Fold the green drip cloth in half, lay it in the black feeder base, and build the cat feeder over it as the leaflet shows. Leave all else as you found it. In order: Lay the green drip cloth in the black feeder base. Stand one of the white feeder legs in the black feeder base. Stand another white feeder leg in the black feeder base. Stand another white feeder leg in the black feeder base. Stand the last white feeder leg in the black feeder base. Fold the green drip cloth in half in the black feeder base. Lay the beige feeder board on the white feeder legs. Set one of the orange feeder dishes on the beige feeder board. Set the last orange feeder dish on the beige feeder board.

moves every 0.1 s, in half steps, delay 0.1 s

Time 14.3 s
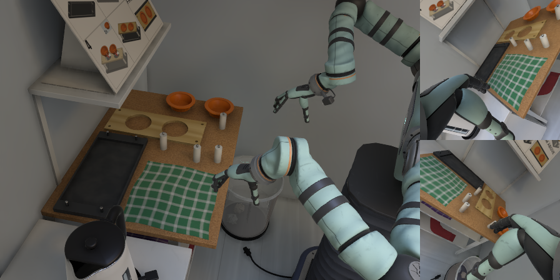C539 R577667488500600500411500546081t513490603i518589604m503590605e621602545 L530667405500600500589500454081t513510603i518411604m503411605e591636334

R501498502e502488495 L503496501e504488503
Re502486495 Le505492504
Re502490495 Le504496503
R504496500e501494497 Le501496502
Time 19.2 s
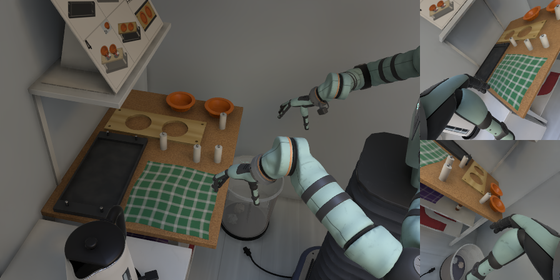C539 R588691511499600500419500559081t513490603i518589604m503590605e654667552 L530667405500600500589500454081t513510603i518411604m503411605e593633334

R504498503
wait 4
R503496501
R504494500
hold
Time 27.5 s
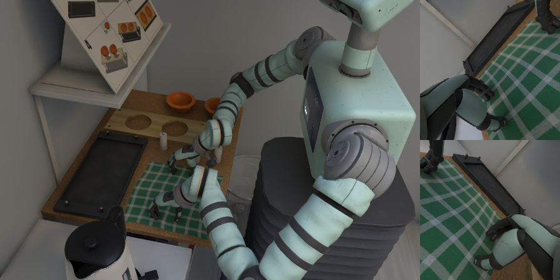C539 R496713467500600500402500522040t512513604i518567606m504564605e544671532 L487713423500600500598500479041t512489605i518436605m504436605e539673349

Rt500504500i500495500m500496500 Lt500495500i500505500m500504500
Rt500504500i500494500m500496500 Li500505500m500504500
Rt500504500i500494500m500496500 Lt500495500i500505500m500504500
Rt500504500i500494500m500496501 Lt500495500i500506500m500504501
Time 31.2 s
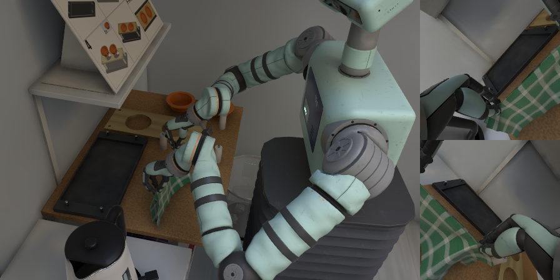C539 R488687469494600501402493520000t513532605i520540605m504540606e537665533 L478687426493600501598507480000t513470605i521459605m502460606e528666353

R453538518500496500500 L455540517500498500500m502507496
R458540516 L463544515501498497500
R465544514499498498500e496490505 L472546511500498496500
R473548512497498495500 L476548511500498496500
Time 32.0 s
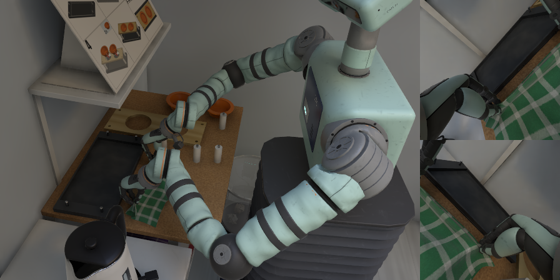C539 R471707476499600500402499517000t513532605i520540605m504540606e536662534 L462708432499600500598501483000t513470605i521459605m505459606e525667363

R495512503 L498508501
L500500500500500500500
hold
L502498499
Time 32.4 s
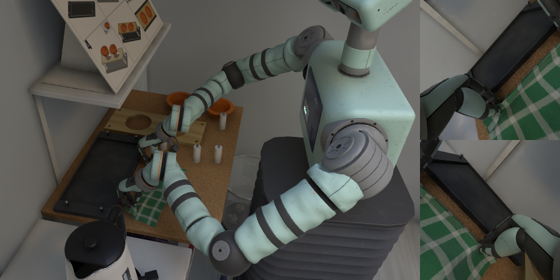C539 R469711476500600500401500517000t513532605i520540605m504540606e536662534 L461711433500600500599500484000t513470605i521459605m505459606e525667365

hold
R502496499 L502496499
Re493502504 Le491502496
R502496499e490512507 Le487510493
Re489522508 Le486522494
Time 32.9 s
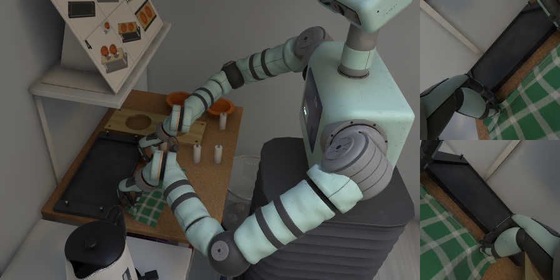C539 R469711476500600500401500517000t513532605i520540605m504540605e535662534 L461711433500600500599500483000t513470605i521459605m505459606e524667365

Re489526508 Le486528496
Re487528509 Le486532496
Re486528508 Le485532497
Re488528507 L502496499e486530499
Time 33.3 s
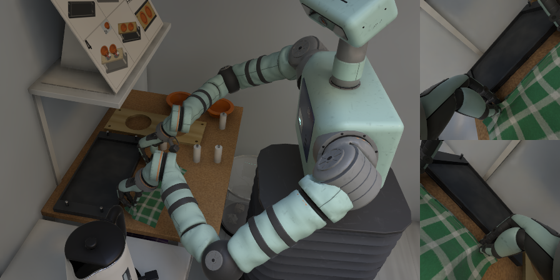C539 R469711476500600500401500517000t513532605i520540605m504540605e533668536 L461711433500600500599500484000t513470605i521459605m505459606e521673364

R503498501e488522504 Le488524499
Re492516502 L502498499e491516500
R502498499 Le494508501
hold
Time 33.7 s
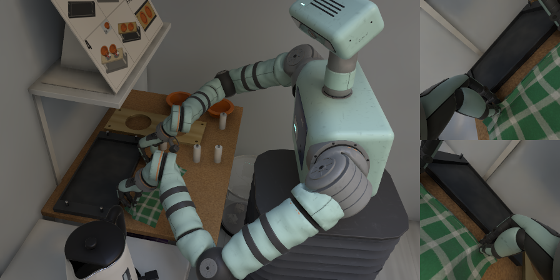C539 R469711476500600500401500517000t513532605i520540605m504540605e531673537 L461711433500600500599500484000t513470605i521459605m505459606e519679363

hold
hold
hold
R498494501 L498494501
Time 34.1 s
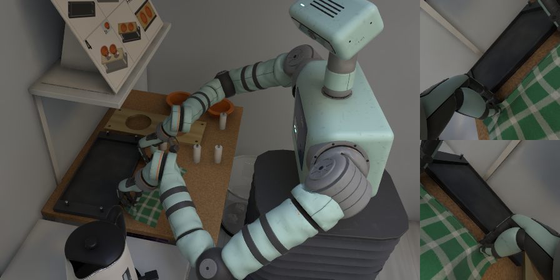C539 R469711476500600500401500517000t513532605i520540605m504540605e530673537 L461711433500600500599500484000t513470605i521459605m505459606e519679363

R493488504 L493488504
R485480510501500502500 L486482508501500502500
R478476514500498504500 L478476514502500504500
R468478517500498504500 L468478517500500504500
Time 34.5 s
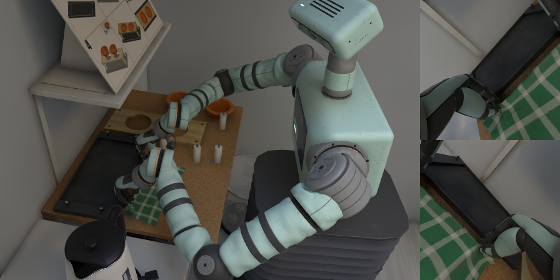C539 R466708478499600500401499516000t513532605i520540605m504540606e530672537 L458708434499600500599501484000t513470605i521459605m505459606e517678364

R460484519 L460484519500502504500
R452492521501500502500 L452492521
R448498521 L447498519501500502500
R445500520499500503500 L447500519
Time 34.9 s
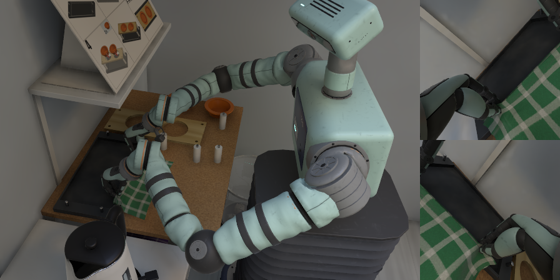C539 R456706482497600501401497516000t513532605i520540605m504540606e527669537 L448706439497600500598503483000t513470605i521459605m505459606e513674370

R447500519 L447500519502500504500
R450500518502500504500 L449500518
R454502516 L454502516
R457504512 L457504509
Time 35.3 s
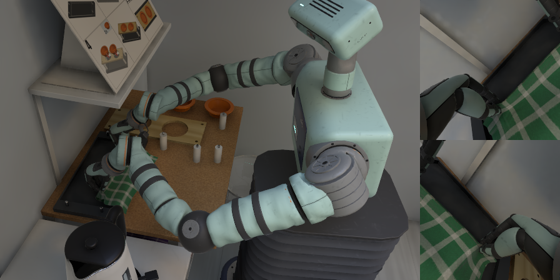C539 R444707486496600501401496516000t513532605i520540605m504540606e524666534 L436707443496600501598504483000t513470605i521459605m505459606e509669379

R459508508 L458506507
R462506505 L463508506
R467506506 L466508505
R477504503 L477504503
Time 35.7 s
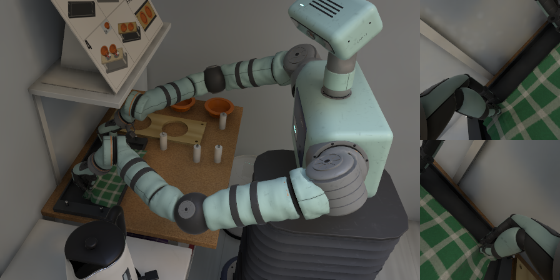C539 R434709488496600501401496516000t513532605i520540605m504540606e520664529 L427709445496600501598504483000t513470605i521459605m505459606e506664388

R488502502 L488500502
R496498500
hold
L504496498
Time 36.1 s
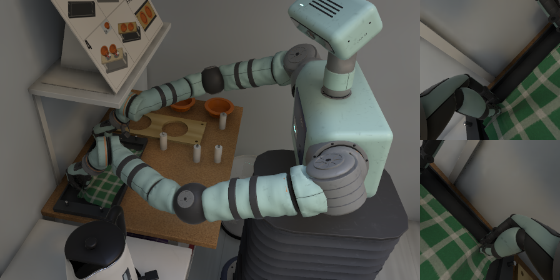C539 R431710489496600501401496516000t513532605i520540605m504540606e519664527 L423710445496600501598504483000t513470605i521459605m505459606e505661392

hold
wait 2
R503496496
hold
hold
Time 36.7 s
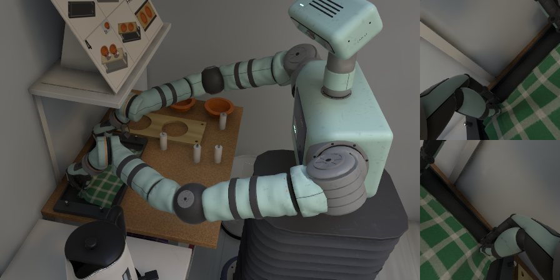C539 R431710489496600501401495516000t513532605i520540605m504540606e519664526 L423710445496600501598505483000t513470605i521459605m505459606e505662392

hold
R502496499t501517493i496490495m500495497 L502496499t501481493i496510496m499505497
R499496498t500506497i498499499m499504499 Lt500492497i497501499m499497499
Rt500494499i498512501m499512500 L501496497t500505498i498489500m499487500
R502496499499500503500t500489499i497518501m500517500 L501496497499500503500t500509499i498484500m499484500
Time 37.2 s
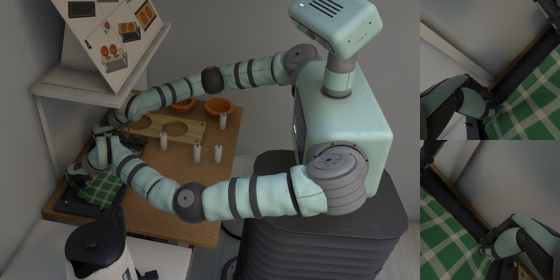C539 R430710489496600501401495516000t512532605i520540605m504542605e518663526 L423710445496600501598505483000t513470605i520459605m504457606e505661393

R500494500499502507500t501487500i498519500m500515500e499496503 L500494500502500508500t500511500i499481500m499486500
R498492501502502512500t500492500i498511500m500508500 L498492501502500512500t500507500i499489499m500493499
R496488500503500519500t500497500i499503500 L496490500502500517500t500503500i499496500
R493488499504500520500 L496488500504500520500i499501500
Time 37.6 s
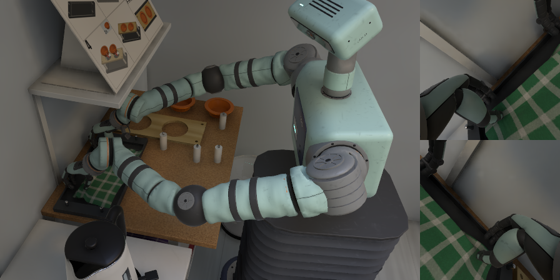C539 R429709489488599502402488517025t513521604i518559605m503558605e519663527 L422709446489599502598512483025t513479604i518441605m503442605e506662391

R493488499503500519500 L496488500503500519500
R497488499501500515500 L497488499504500516500i500501500
R504480500502500508500 L504478500503500510500e498498488
R511470499502500504500 L512470496
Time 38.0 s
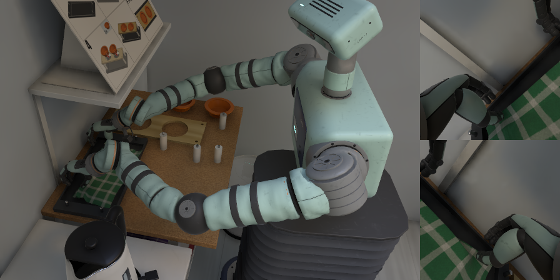C539 R428707489476597504404476516024t513520604i517557605m503558605e520665529 L420707446476597504595525483025t513479604i518442605m504442605e506665388

R516460496 L515460494
R518458495t500497500i500503500m500503500 L519458497t500503500i500496500m500497500
R512468498t500493500i500508500m500508500 L514468497t500508500i500492500m500492500
R511482503500498500500t500493500 L512476501t500507500
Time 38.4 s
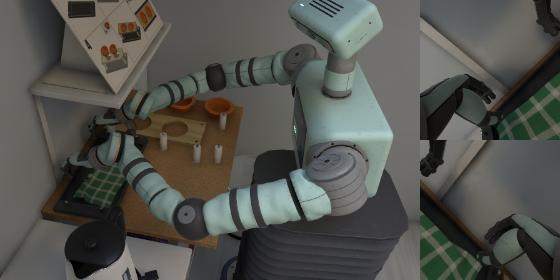C539 R430699489475597504405475516027t513519604i517559605m503559605e521664532 L423699446475597504595525483028t513481604i518441605m504441605e506664384

R520488516500492500500 L522466507499504498500
R533490532501488497500 L538450516498508496500
R547490550502482495500 L563444528497510495500
R558490562502476495500e548474581 L583448537498514492500e498496496
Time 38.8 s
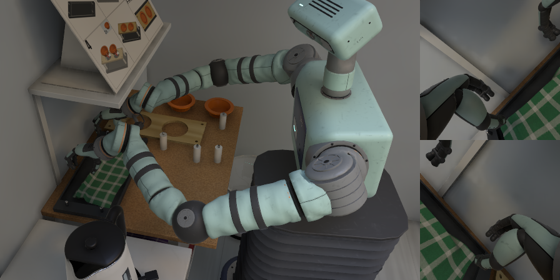C539 R435697494476597503403476509039t513513604i517565605m503565605e524663538 L429691448477597504595523479040t513486604i518435605m504434605e506664381

R567490571502474495500e560464586 L593464543497514490500
R570490576502472492500 L596484544495514491500
R570488576502472492500 L596494544495514491500
R569488574502472492500 L595498542497512490500
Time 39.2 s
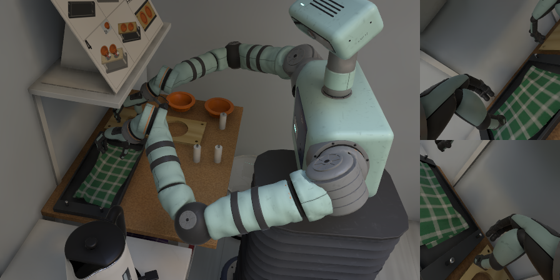C539 R450695510480598500403480489040t513513604i517565605m503566605e538656557 L450685458483598504593517469040t513487604i518435605m504434605e507665381

R574488574502470492500 L592498541498512492500
R581488570502468492500 L592498539498512492500
R589490561502468492500 L589498539498512492500e509512529
R596492548502468492500 L583496537496510493500e497494524
